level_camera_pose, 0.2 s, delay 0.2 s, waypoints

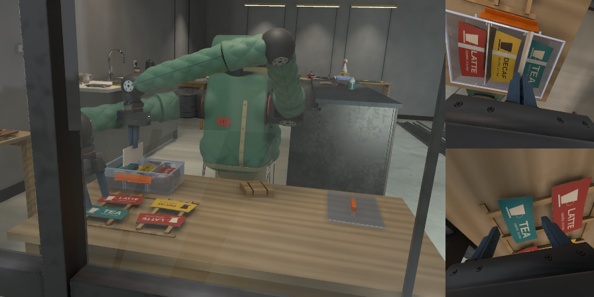R -347 417 1007, 25 97 -6, 25 0 97, 79. L -305 329 1296, -2 100 -5, -98 -1 22, 3. Base. Camera 1271, 1 25 97, 100 -4 0
R413604502525597494525500597079 L424582574498600495402499522003 B500500500

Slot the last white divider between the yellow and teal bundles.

L424584575499600497402500522000 B500499500
